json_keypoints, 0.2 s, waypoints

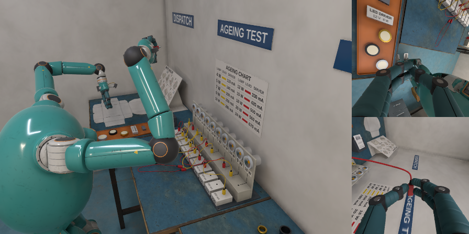R 463 -73 631, 63 77 -7, -14 21 97, 5, tips 0 -11 145, 12 10 146, -12 12 146. L 360 395 230, -2 -51 -86, -3 -86 51, 0, tips 0 5 144, 12 -3 146, -12 -3 146. Base. Camera 36 -984 824, 44 78 -45, 86 -51 -3
{"right": {"points": [387.2, -164.9, 640.3, 465.1, -75.2, 619.1, 461.6, -70.0, 643.6], "thumb": [0.0, -11.3, 144.7], "index": [11.5, 10.1, 146.3], "middle": [-11.5, 11.9, 146.5]}, "left": {"points": [362.6, 456.5, 333.1, 359.7, 386.6, 235.1, 360.3, 403.8, 224.9], "thumb": [0.0, 5.4, 144.4], "index": [11.5, -2.8, 145.9], "middle": [-11.5, -2.6, 146.2]}, "base": [0.0, 0.0, 0.000]}

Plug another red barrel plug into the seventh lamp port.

{"right": {"points": [387.2, -164.9, 640.3, 464.7, -74.7, 621.7, 462.0, -70.5, 641.0], "thumb": [0.0, -2.5, 141.1], "index": [11.5, 2.5, 143.4], "middle": [-11.5, 4.0, 143.6]}, "left": {"points": [362.6, 456.5, 333.1, 359.7, 386.4, 235.2, 360.3, 404.0, 224.8], "thumb": [0.0, 4.1, 144.4], "index": [11.5, -2.5, 145.1], "middle": [-11.5, -2.2, 145.6]}, "base": [0.0, 0.1, 0.000]}
